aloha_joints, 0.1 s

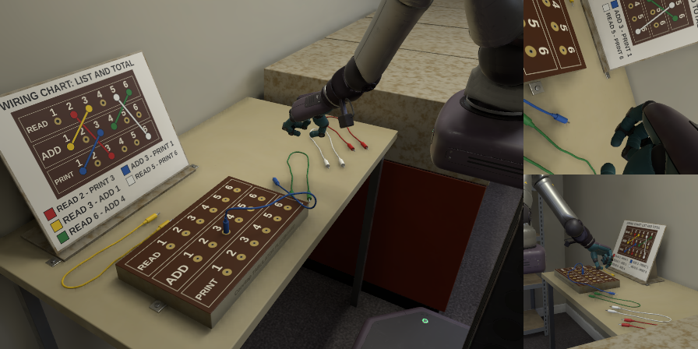R joints -66 52 -52 134 -17 -28 26, 452 58 141, 17 -40 -90, 92 39 0, 10, tips 17 29 106, 17 65 108, 7 43 74, -10 40 66, -21 39 60. Torso joints 794. Base. Camera 52 927 612, 44 -73 -52, -85 -52 0
[-1.152, 0.909, -0.913, 2.332, -0.295, -0.490, 0.451, 0.11, 0.017, 0.029, 0.106, 0.017, 0.065, 0.108, 0.007, 0.043, 0.074, -0.010, 0.040, 0.066, -0.021, 0.039, 0.060, 0.794, 0.000, 0.000, 0.000]

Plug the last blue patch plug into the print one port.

[-1.181, 1.098, -0.906, 2.236, -0.244, -0.563, 0.433, 0.07, 0.018, 0.031, 0.106, 0.018, 0.063, 0.107, 0.007, 0.043, 0.074, -0.010, 0.040, 0.065, -0.021, 0.039, 0.060, 0.793, 0.000, 0.000, 0.000]
